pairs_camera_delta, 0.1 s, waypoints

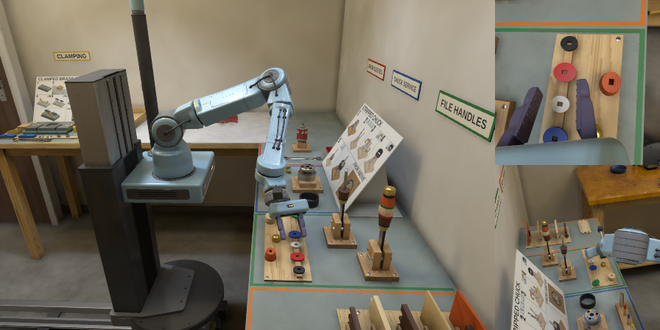R 99 184 884, 17 88 -43, -98 10 -18, 45. Base. Camera 592, -2 -91 -41

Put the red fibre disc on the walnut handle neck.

position x=+0 y=+20 z=+0 grip=+1 | base forward=+0 left=+0 turn_left=+0.0
